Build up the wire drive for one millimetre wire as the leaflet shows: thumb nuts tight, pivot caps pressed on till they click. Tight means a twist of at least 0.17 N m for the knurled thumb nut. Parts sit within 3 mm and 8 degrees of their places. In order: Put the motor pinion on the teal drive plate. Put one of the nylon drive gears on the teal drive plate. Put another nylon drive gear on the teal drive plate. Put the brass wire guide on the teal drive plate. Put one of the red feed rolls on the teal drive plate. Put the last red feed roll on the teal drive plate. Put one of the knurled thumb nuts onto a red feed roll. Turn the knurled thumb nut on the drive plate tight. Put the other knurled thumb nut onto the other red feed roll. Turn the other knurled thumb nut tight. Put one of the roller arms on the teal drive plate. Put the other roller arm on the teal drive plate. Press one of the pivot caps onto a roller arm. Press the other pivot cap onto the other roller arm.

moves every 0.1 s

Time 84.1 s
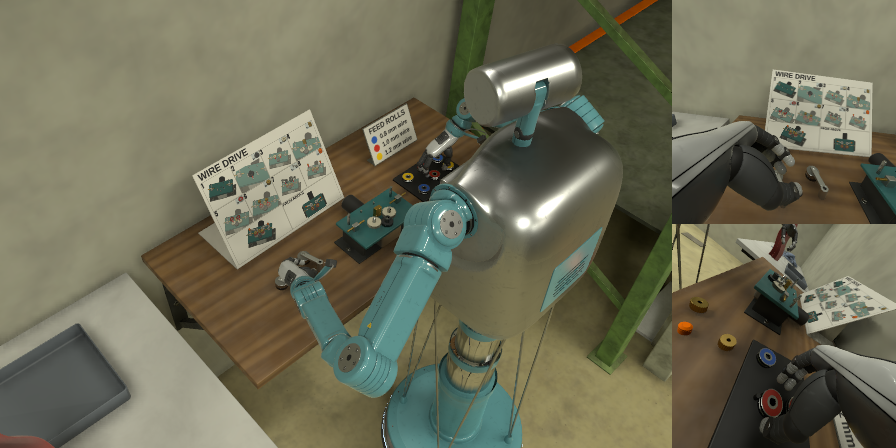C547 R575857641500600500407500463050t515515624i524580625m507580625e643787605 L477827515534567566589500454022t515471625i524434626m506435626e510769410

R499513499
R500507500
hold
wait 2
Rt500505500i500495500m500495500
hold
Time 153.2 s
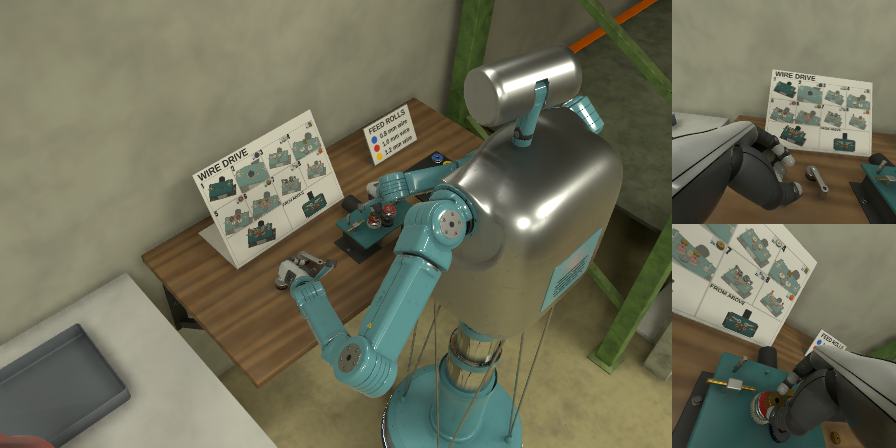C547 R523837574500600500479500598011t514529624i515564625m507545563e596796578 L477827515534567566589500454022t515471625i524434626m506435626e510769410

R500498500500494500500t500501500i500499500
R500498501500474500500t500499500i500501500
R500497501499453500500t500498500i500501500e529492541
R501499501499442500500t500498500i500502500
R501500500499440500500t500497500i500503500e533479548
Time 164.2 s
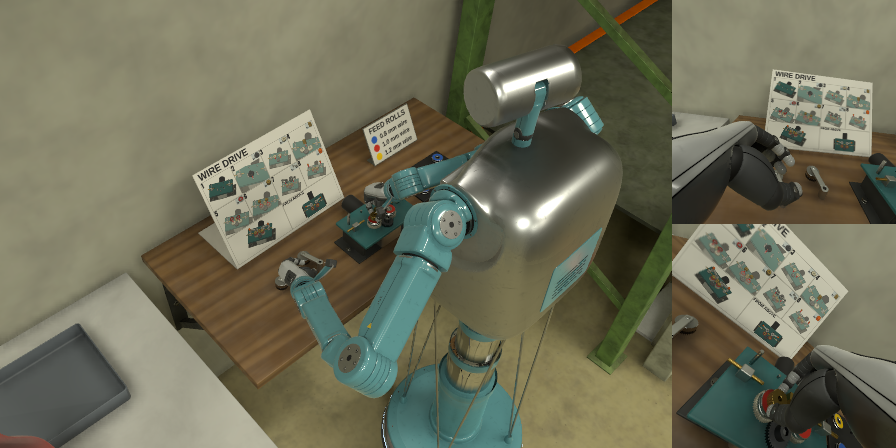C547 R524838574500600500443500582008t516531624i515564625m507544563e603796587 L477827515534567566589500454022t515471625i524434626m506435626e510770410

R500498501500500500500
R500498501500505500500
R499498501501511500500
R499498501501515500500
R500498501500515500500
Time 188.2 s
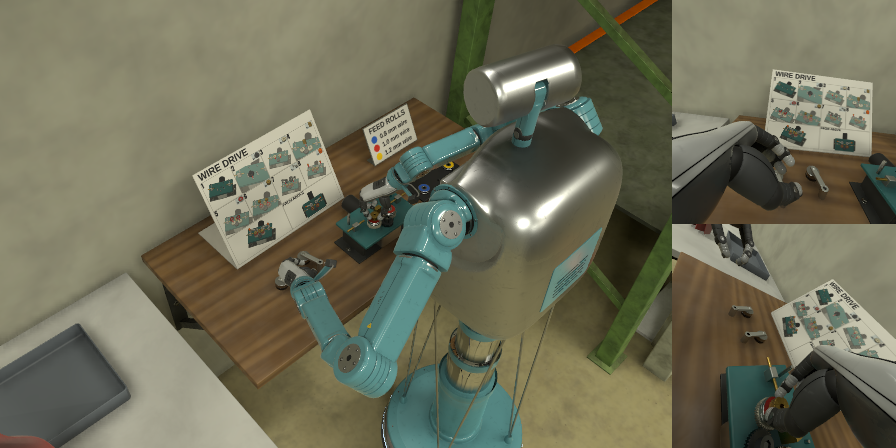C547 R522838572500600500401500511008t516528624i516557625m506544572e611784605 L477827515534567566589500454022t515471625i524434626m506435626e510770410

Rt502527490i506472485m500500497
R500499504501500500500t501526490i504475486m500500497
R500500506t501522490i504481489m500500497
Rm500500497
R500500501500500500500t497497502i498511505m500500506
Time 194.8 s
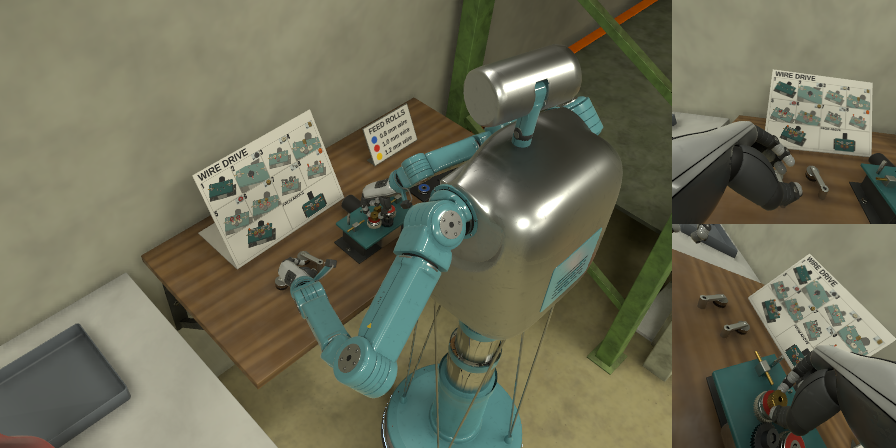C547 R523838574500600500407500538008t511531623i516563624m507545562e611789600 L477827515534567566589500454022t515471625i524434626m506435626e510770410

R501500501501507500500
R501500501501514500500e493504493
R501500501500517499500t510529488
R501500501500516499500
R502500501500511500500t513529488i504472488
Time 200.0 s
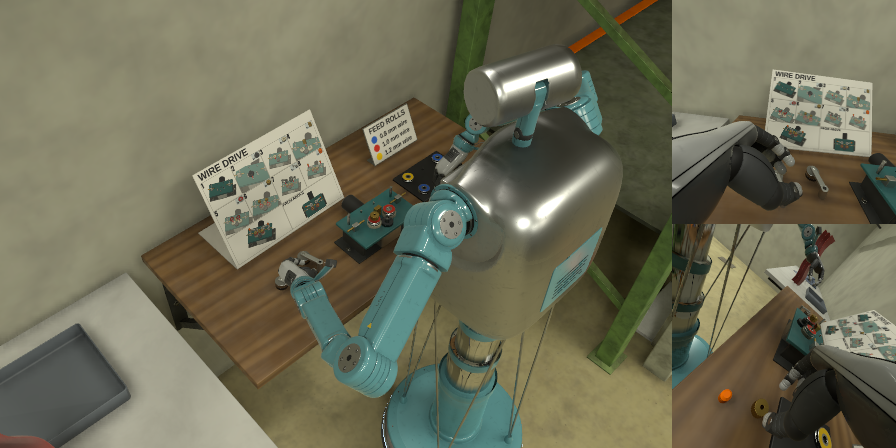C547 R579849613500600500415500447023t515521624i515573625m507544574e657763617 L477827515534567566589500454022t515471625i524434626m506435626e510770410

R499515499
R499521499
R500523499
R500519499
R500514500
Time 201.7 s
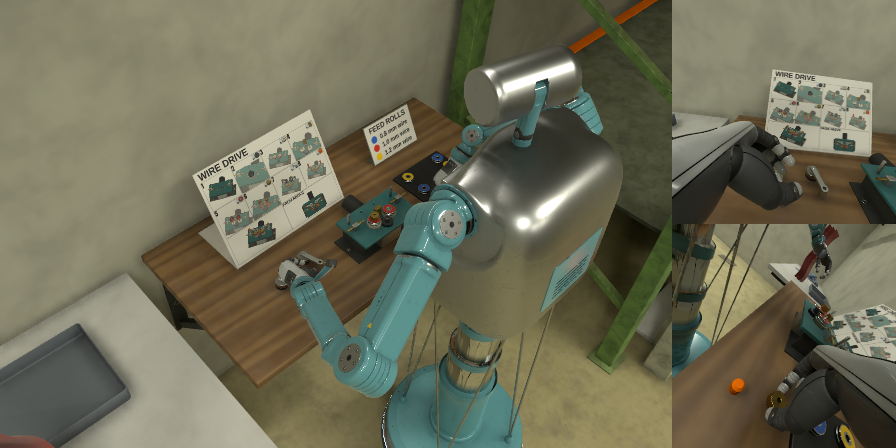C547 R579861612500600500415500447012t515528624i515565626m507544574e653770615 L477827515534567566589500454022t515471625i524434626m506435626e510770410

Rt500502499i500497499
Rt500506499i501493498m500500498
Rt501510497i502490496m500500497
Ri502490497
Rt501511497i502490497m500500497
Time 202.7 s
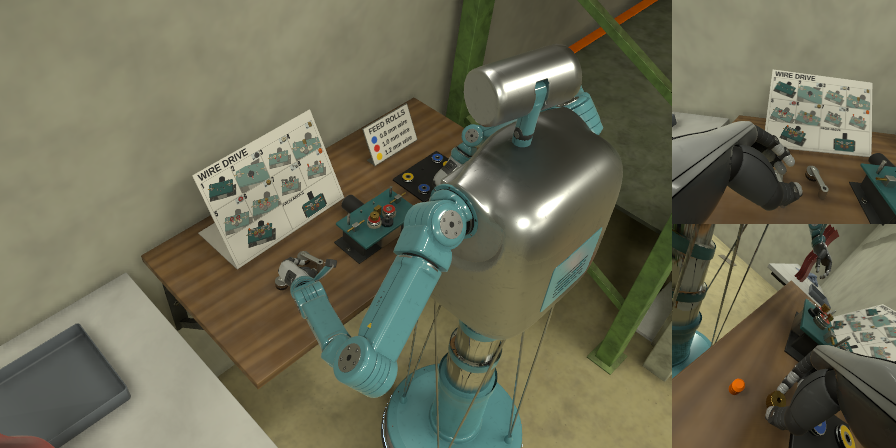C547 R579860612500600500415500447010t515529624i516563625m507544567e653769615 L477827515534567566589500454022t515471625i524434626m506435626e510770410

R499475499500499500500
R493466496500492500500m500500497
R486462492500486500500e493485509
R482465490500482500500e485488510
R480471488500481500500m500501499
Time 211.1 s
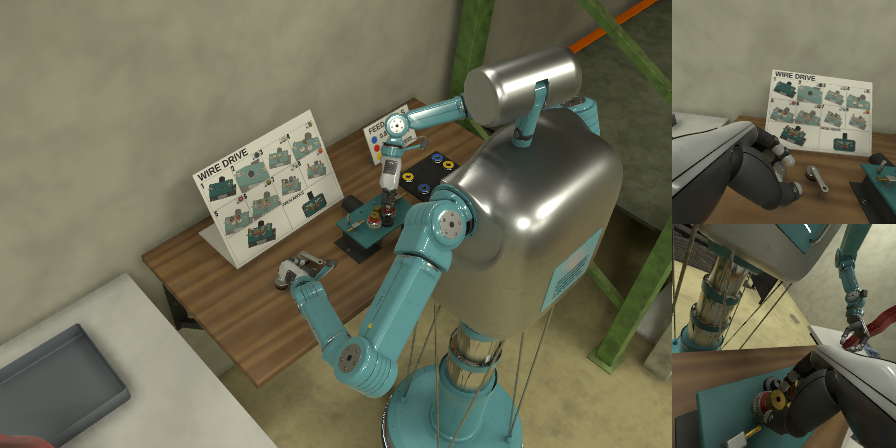C547 R535836585500600500485500401018t515524625i515570626m506543574e605768613 L477827515534567566589500454022t515471625i524434626m506435626e510770410

R499501499499457500500
R500500499500480500500
hold
hold
hold
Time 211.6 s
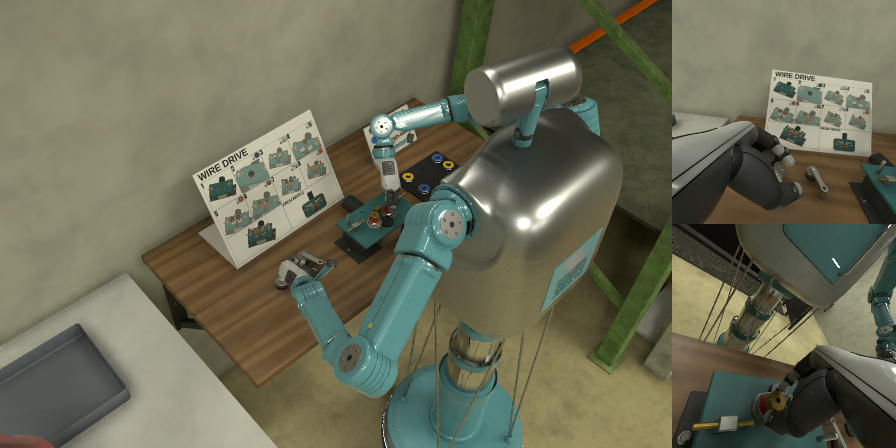C547 R535836584500600499512499401018t515524625i515570626m506543574e595768607 L477826515534567566589500454022t515471625i524434626m506435626e510770410

Rt500505500i500495500
R499500500501501499500t500506500i500494500
R500500500501504499500i500494500
R500500500501509500500t500503499i500497499e508497506
R500501500501528501500t501508498i501492498m500500498
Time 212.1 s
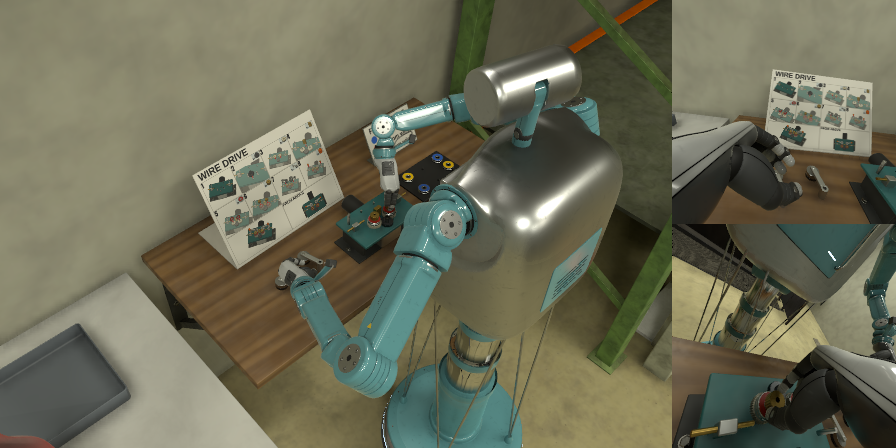C547 R534836584501600501502501400011t515528625i515565626m506543574e596767608 L477827515534567566589500454022t515471625i524434626m506435626e510770410

R500501501501546500500t502514496i502487496m501500497
R501500501500553501500t502515495i502485495e547500520
R501500501500551501500t502515496i502484495m500500497
R501500500500547501500m500500497
R501500500500543501500t503514496m500500497e527500507
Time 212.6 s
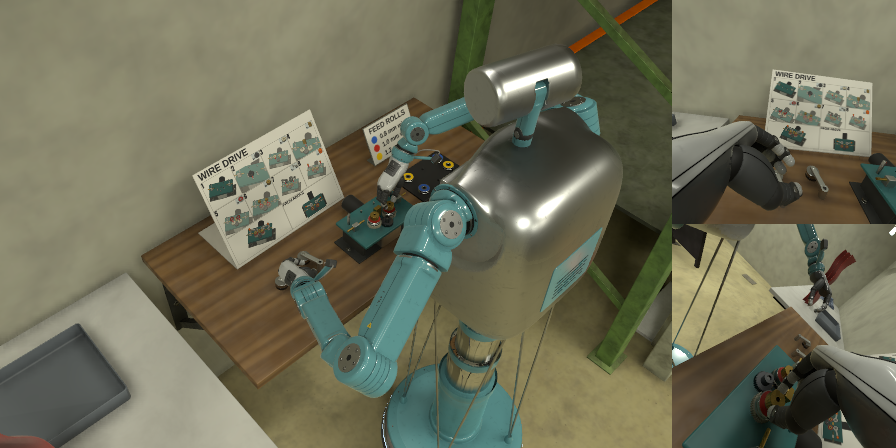C547 R535836584501600502424502435009t514530624i516564625m506543569e615766617 L477827515534567566589500454022t515471625i524434626m506435626e510769410

R501500500499540501500m500500497
R501500500499541501500
R500500499500544501500m500500497
R500500499501546501500
R500500500501551501500m500500497
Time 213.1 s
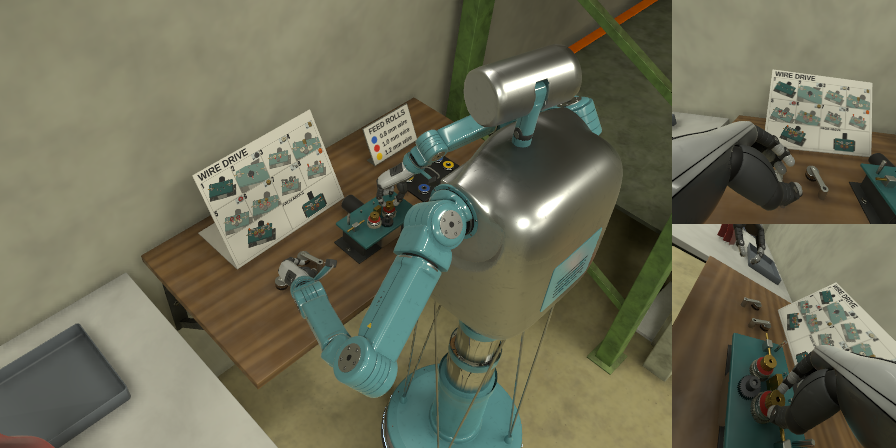C547 R535837584501600500400501506009t514530624i515564625m507544565e624775615 L477827515534567566589500454022t515471625i524434626m506435626e510770410

R499500500501557501500
R499499500501560501500
R499499500501561501500t504515496m500501499e469532461
R499500500501561500500
R499499500502558500500
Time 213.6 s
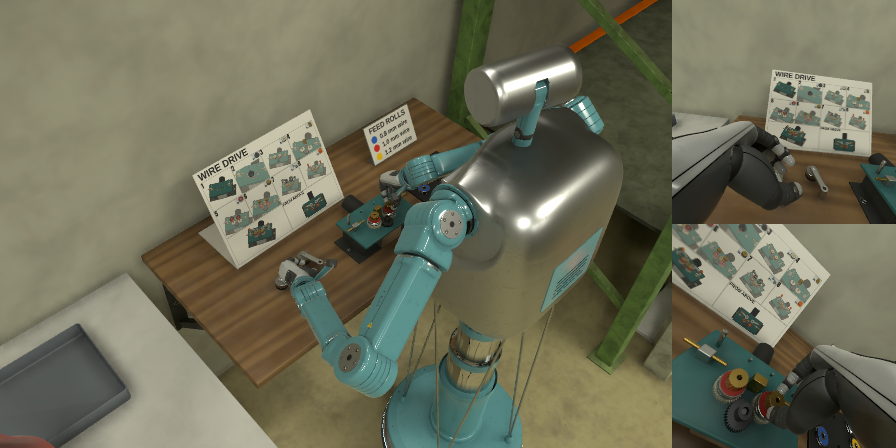C547 R535837584500600499447501585010t514529624i516563625m507544563e613793596 L477826515534567566589500454022t515471625i524434626m506435626e510769410

R500499499502539500500t504515496i502487496m500501499
Rt504514496i502488496
Rt504513496i502489496
Ri501489497
hold
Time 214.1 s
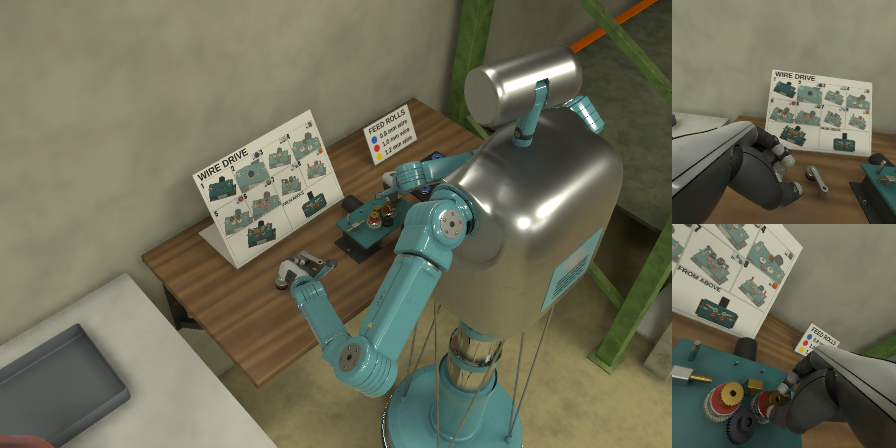C547 R535836584500600501479500598010t515530624i516564625m507545562e607796588 L477826515534567566589500454022t515471625i524434626m506435626e510769410

Rt502507498i501493498
R499499501500498500500t500501500i501499500
R498498501499487500500t500499500i501500500e507495513
R498497501499465500500t500499500i500501500
R499498501500448500500t500498500i500502500e534480540
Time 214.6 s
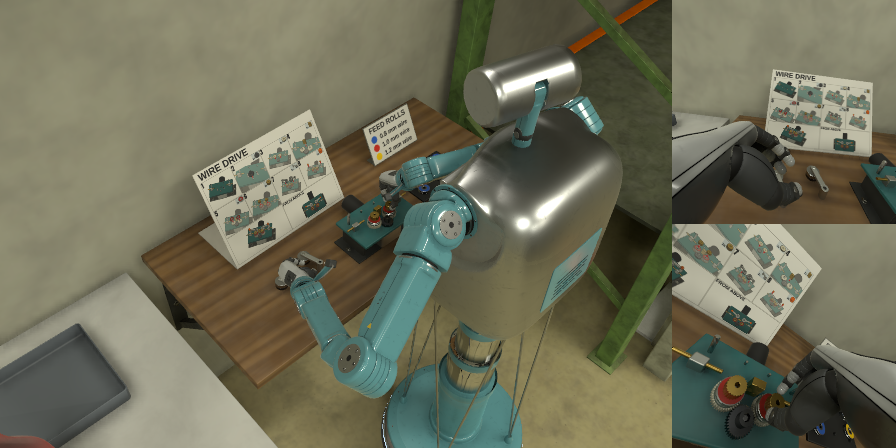C547 R534836584500600500448500586014t515527624i516565625m507545562e611794594 L477827515534567566589500454022t515471625i524434626m506435626e510770410

R501499501500441500500t500498500i500503500
R502500500499440500500t500498500
R501500499499440500500e526464535
R501500500499442500500m500499502
R501500501499448500500i499501500m500498507
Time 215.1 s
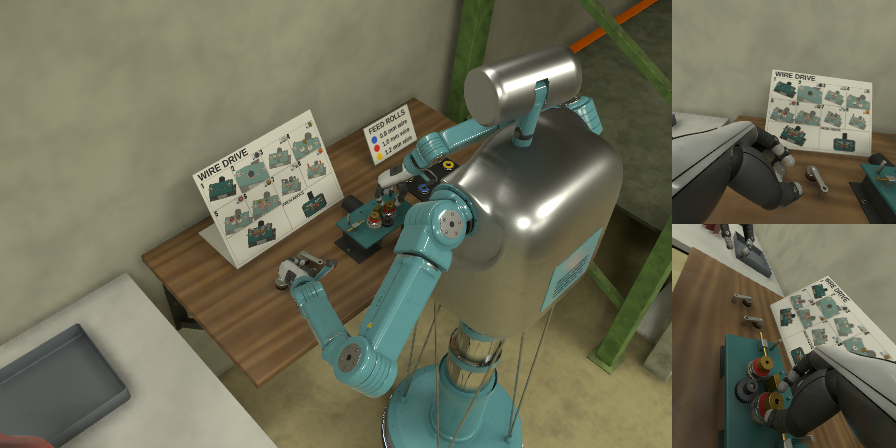C547 R534836584501600501400501497017t515525624i516568626m507545563e624778613 L477827515534567566589500454022t515471625i524434626m506435626e510769410

R500500501498453500500m500498508
R500500501499457500500m500499507
R499499502499460500500i500501500m500500505
R499499501499460499500m500501503
R499499500499457499500m500500502
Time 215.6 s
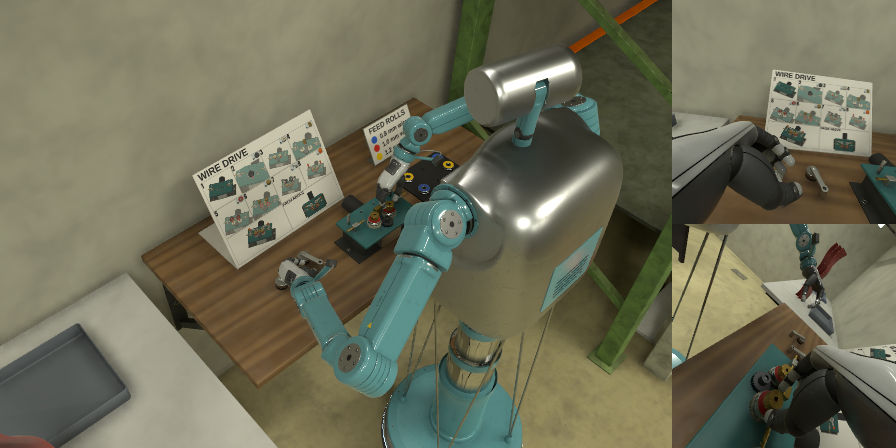C547 R534836585501600501429502429017t515525624i515569626m507543573e616765618 L477827515534567566589500454022t515471625i524434626m506435626e510770410

R499500499499451500500m500501502
R500501499499447500500
R500502499499443500500
R500501499500452500500
R500500499500473500500
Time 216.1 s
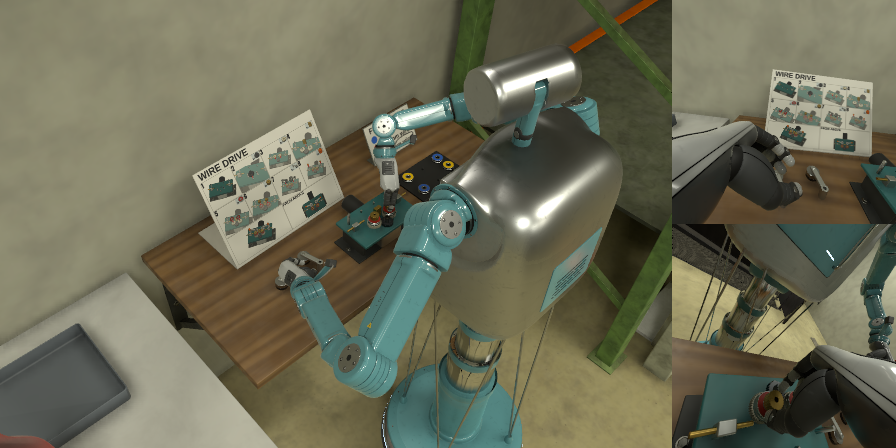C547 R534836584500600500504500400017t515525624i515570626m507544574e596767609 L477827515534567566589500454022t515471625i524434626m506435626e510770410

hold
hold
hold
Rt500503500i500497500
R500501500501502499500t500505500i500494500
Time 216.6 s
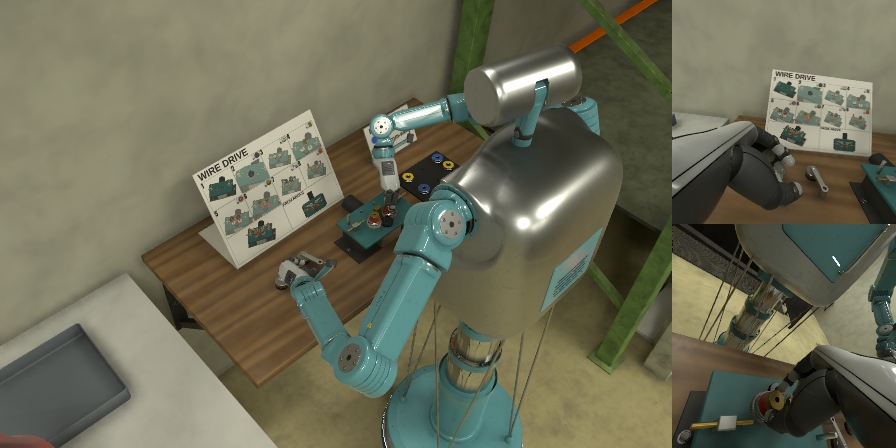C547 R534836584500600500512500401017t515525624i515569626m507544574e594767607 L477827515534567566589500454022t515471625i524434626m506435626e510769410

R500501500501504500500t500505500
R500501501500509500500t500502499i500497499
R500501501500528500500t501507498i501493498m500500499e526500515
R500501501500546500500t502512497i502487496m500500497
R501500501500552501500t502515496i502485495
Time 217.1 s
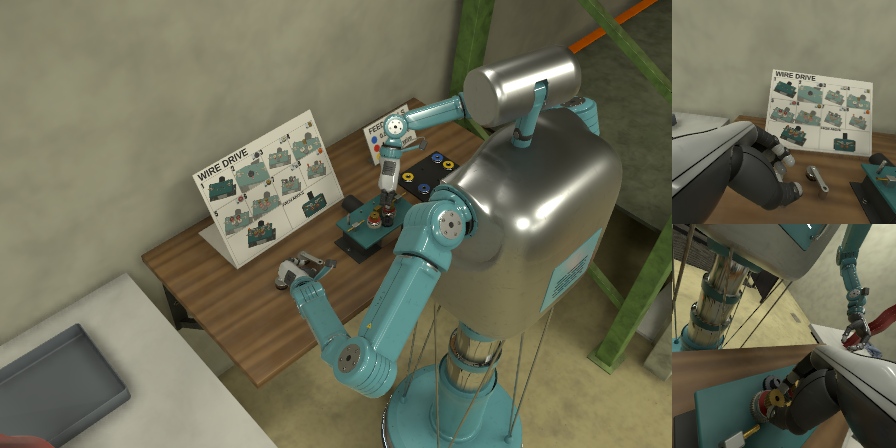C547 R534837585501600501474501403010t514530624i516565625m507544573e604767613 L477827515534567566589500454022t515471625i524434626m506435626e510770410

R502500500500549501500m500500497
R502500500500545501500i502485495m500500497e531492512
R501500499499542500500m500500497e524495508
R501500499499540501500m500500497
R501500499500539501500m500500497
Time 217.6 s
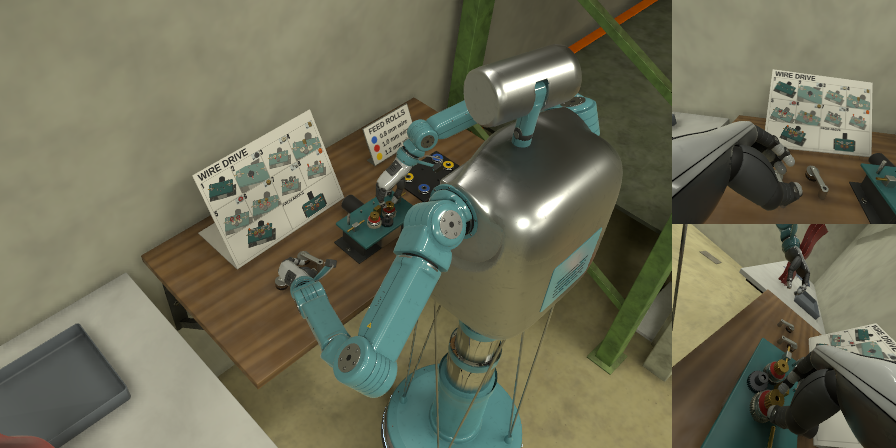C547 R534837585501600501410501457009t514531624i515564625m507544568e619766618 L477827515534567566589500454022t515471625i524434626m506435626e510770410

R501500498500541501500
R500500498500543501500m500500497
R500500499500548501500
R499499499501555501500t504514496m500500497
R499499499501559501500
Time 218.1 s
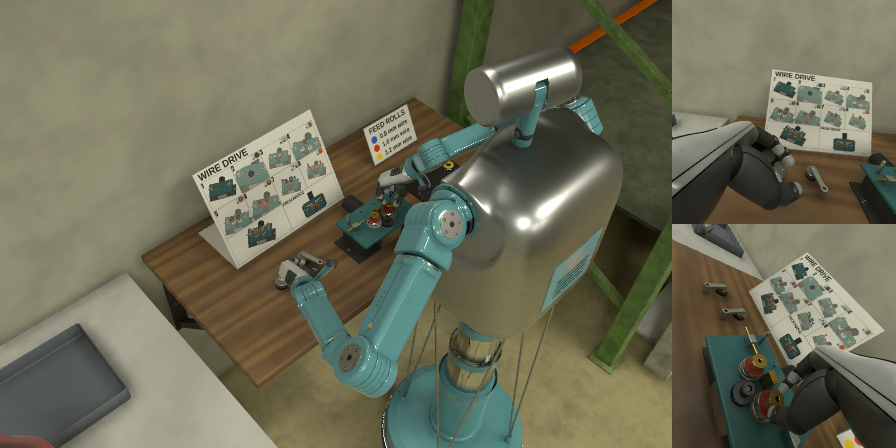C547 R535837585501600500409501541009t513530624i515564625m507544564e623781610 L477827515534567566589500454022t515471625i524434626m506435626e510770410

R499499499501560501500
R498499499501560501500e463528460
R498499500501560500500
R498499499501546500500
R499499499501523500500t505515496i502488497m499501499
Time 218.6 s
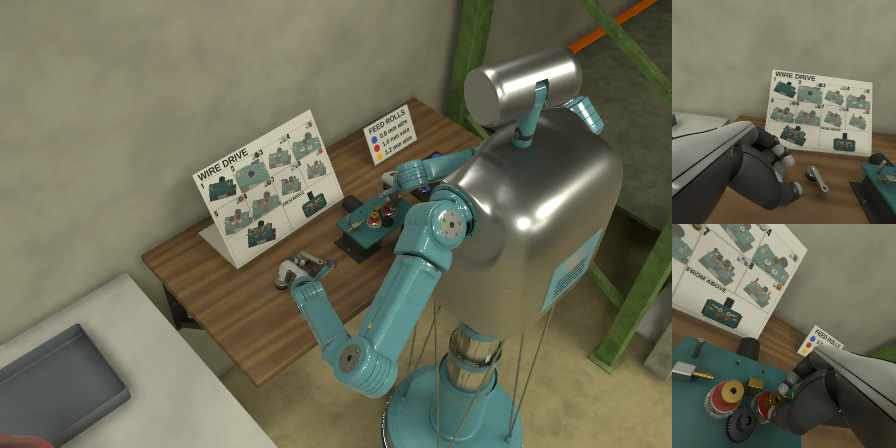C547 R535837584501600499474501597009t513530624i515563625m507544563e608795591 L477827515534567566589500454022t515471625i524434626m506435626e510770410

hold
hold
hold
R497499500501498500500t504511497i501491497
R497498500501493500500t501503499i500497499
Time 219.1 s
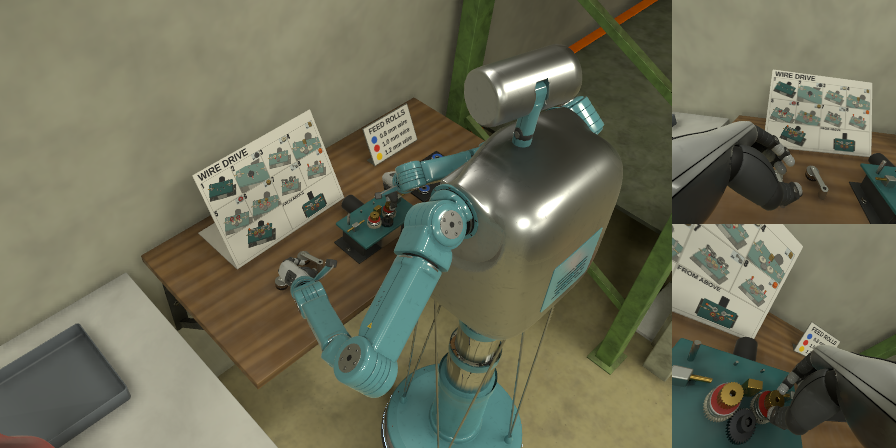C547 R535837584501600500478500597010t513530624i515564625m506545562e607795589 L477827515534567566589500454022t515471625i524434626m506435626e510770410

R497497500501473500500t500499500i500501500e515490521
R497497500500453500500t500499500i500501500
R499498500500442499500t500499500i500502500e536475542
R501499500499440499500t500499500i500503500
R501500501499439499500t499498500i500503500
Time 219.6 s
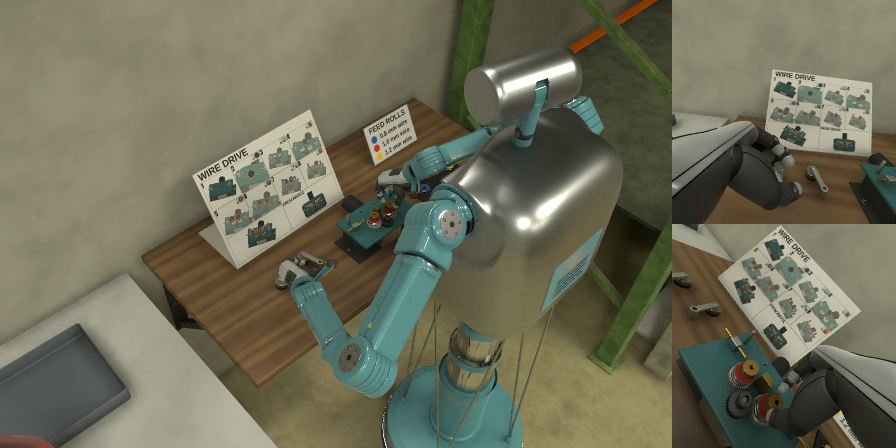C547 R534836584501600501411500545015t513526624i515567625m506545562e619786605 L477827515534567566589500454022t515471625i524434626m506435626e510769410

R501500500499440500500e519461533
R500500500499446500500
R500499501499453500500t501499500i500501500m500499503
R500499501499457500500m500498507
R500499501499459500500t502499500i500501500m500499508
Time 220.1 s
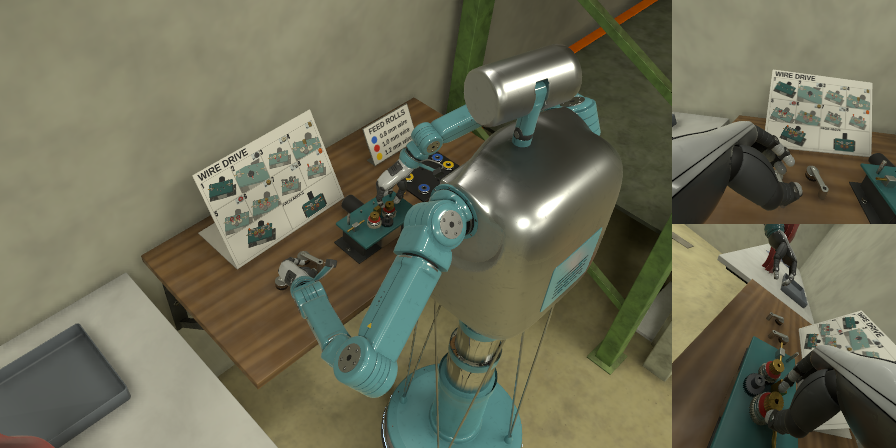C547 R534836584501600502406501466017t514525624i515568625m506544565e621768618 L477827515534567566589500454022t515471625i524434626m506435626e510770410

R499500502499460500500m500498505
R499500501499460499500m500500505
R499499500499456499500e476511489
R499499499499452500500m500500502
R500501499499447500500m500501502
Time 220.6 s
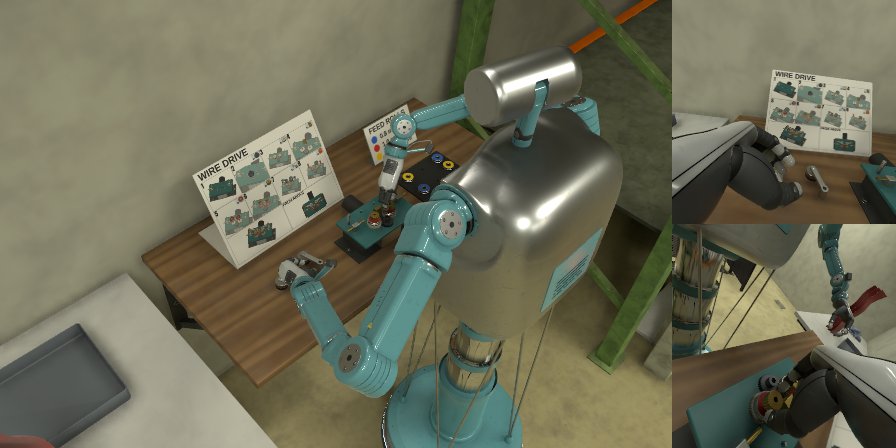C547 R534836585500600501465501406017t515524624i515569625m506543573e609767615 L477827515534567566589500454022t515471625i524434626m506435626e510770410

R500502499500444500500
R499501499500458499500
R500500500501480499500
R501500501
hold
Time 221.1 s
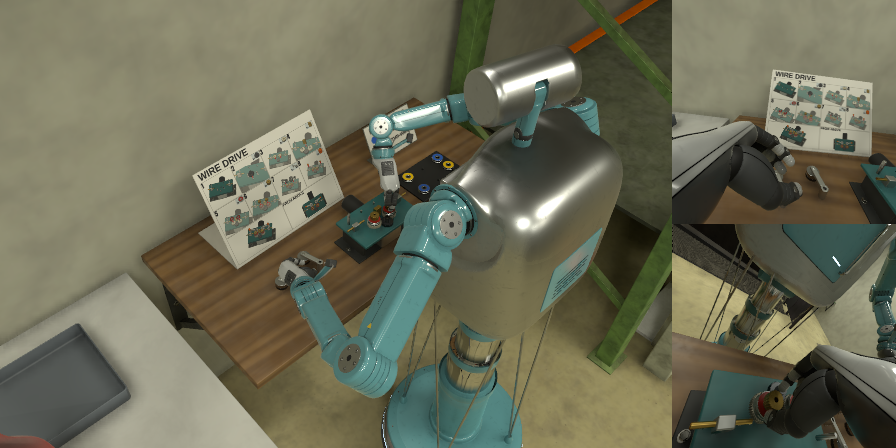C547 R534836584500600501512501401018t515524624i515569625m506544574e594767607 L477826515534567566589500454022t515471625i524434626m506435626e510770410

hold
R500501500t500504500i500497500
R500502500499501500500t500505500i500496500
R501502501499504500500i500496500
R501501501500509500500t500504500i500495500
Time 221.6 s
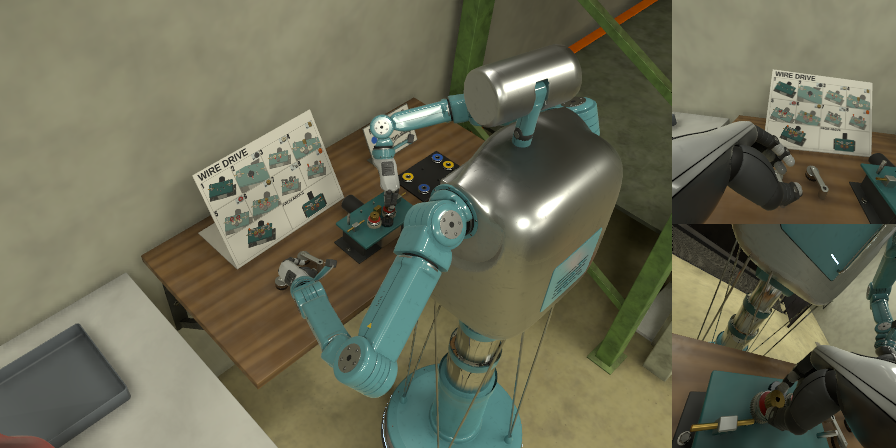C547 R534837584500600500508500400012t515528624i515566625m506544574e595768607 L477827515534567566589500454022t515471625i524434626m506435626e510770410

R500500500501528500500t500503499i500496499
R500500500500546500500t501509498i501491498m500500498e543503520
R501500501500552501500t502514496i502486496m500500497
R501500501500551501500t502515496i502486496m500500497
R500500500500547501500i502484495m500500497e533492513
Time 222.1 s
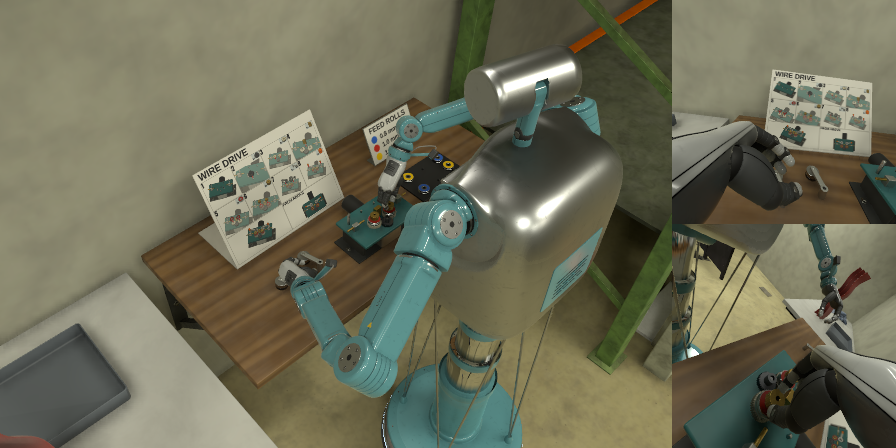C547 R534837585501600501435502424009t515531624i516565625m506544571e613768616 L477827515534567566589500454022t515471625i524434626m506435626e510769410

R500500500499543501500t502514496m500500497e526498507
R501500499499540501500m500500497
R501500499500541501500m500500497
R500500499500543500500
R500500499500546500500m500500497
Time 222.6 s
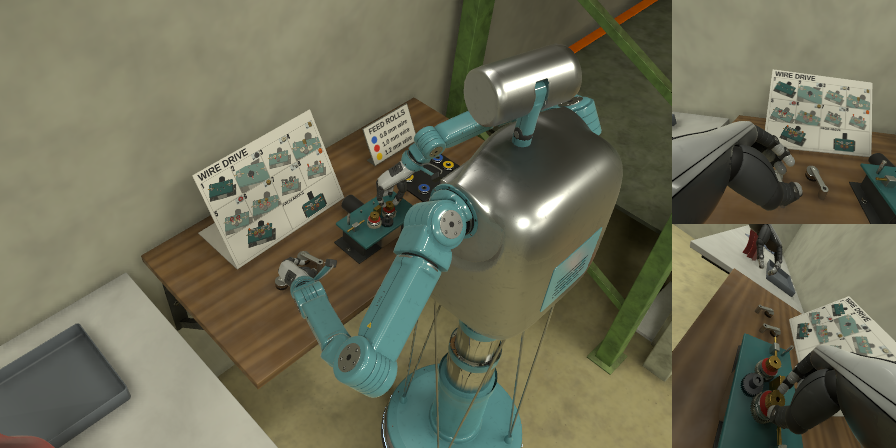C547 R535837584501600500401501489009t514530624i515564625m506544567e623772616 L477827515534567566589500454022t515471625i524434626m506435626e510769410

R499500500500551501500
R499500500500557501500t503515496m500500497
R499500500501560501500
R499500500501560500500e468532461
R499500500501560500500t503515495i502487496m500501499
